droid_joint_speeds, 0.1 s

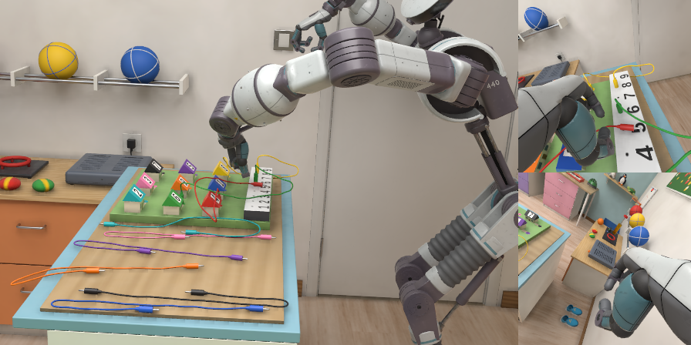R joints 151 95 -90 128 87 -85 34, 523 -457 401, -1 1 -100, 100 0 -1, 8, tips 24 38 133, 27 78 136, 8 54 93. L joints -40 130 48 99 145 -42 -54, 674 187 99, -24 -9 -97, -32 95 -1, 10, tips 24 -37 133, 26 -80 135, 9 -54 92. Torso joints 401. Base. Camera 457 2134 688, 8 -96 -28, -99 -10 5

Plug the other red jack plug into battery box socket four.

[0.01, 0.00, 0.01, -0.02, 0.01, -0.01, -0.02, 0.93, 0.000, 0.000, 0.000, 0.000, 0.000, 0.000, 0.000, 0.000, 0.000, -0.20, -0.17, 0.20, -0.11, 0.18, -0.22, 0.35, 0.91, 0.000, 0.000, 0.000, 0.000, 0.000, 0.000, 0.000, 0.000, 0.000, -0.010, 0.000, 0.000, 0.00]
